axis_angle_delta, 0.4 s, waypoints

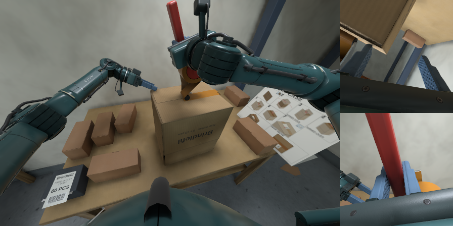R 527 -66 535, 98 21 1, 19 -92 33, 22. L 633 42 328, 5 -87 -48, 93 21 -29, 80. Base. Head -4 41. Camera 112 -6 601, 75 -5 -66, -7 -100 0

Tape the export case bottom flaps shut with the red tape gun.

right position: -1.1 6.2 -0.9; rotation: -1.00 -0.06 0.05 4.7; gripper: 0.0
left position: 0.1 0.0 -0.9; rotation: 0.96 -0.29 0.00 1.3; gripper: 8.0
base: 0.0 0.0 0.0
